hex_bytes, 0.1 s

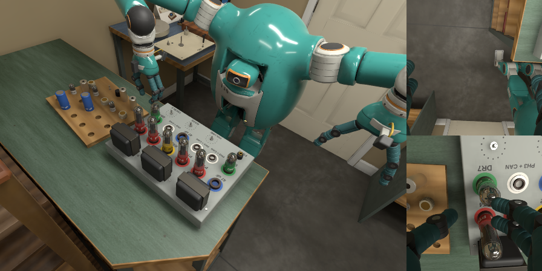R -132 489 624, 2 100 -3, 79 -3 -61, 37, tips 0 -27 145, 12 27 147, -12 27 146. L 376 378 319, 0 100 0, -79 0 61, 126, tips 0 75 145, 12 -74 147, -12 -74 147. Base. Camera 650, 8 73 68, 99 -11 0

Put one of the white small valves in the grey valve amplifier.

7B86F483A80D806801B54800800800800800800800800800800800800800800800000800800800800800800800800800800800800
